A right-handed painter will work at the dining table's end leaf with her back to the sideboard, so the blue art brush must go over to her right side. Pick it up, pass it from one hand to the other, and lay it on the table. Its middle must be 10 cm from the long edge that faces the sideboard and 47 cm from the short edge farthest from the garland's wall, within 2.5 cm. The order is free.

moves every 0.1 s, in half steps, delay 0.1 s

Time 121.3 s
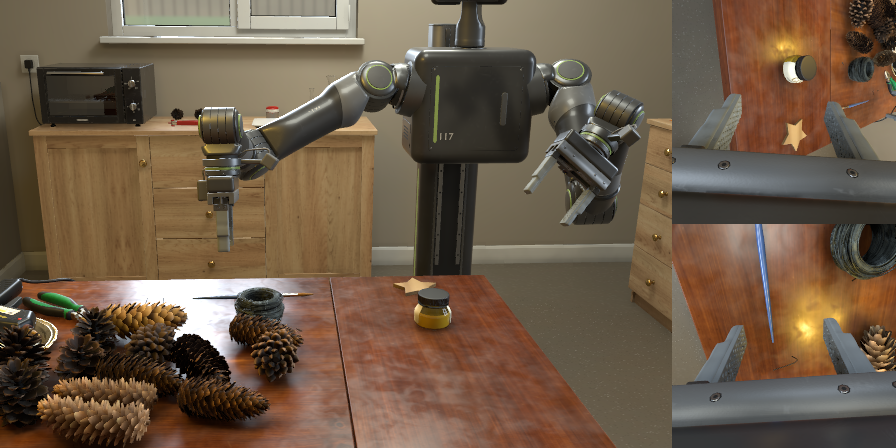C517 R449599548503598483506482402070e452570627 L589576536438570465424436508075e634590605

hold
hold
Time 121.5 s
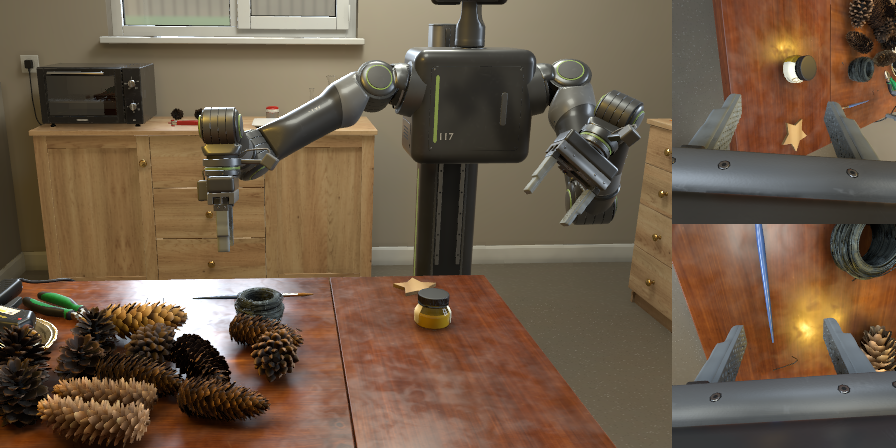C517 R449599548503598483506482402070e452570627 L589576536438570465424436508075e634590605

hold
hold
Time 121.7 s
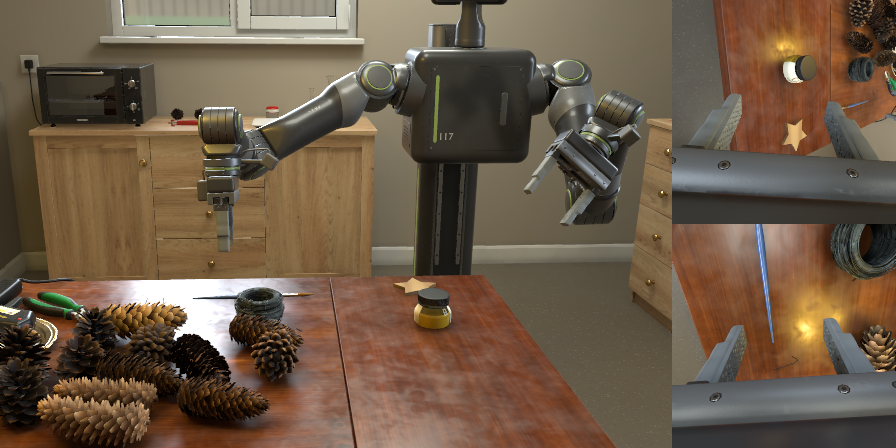C517 R449599548503598483506483402070e452570627 L589576536438570465424436508075e634590605

hold
hold
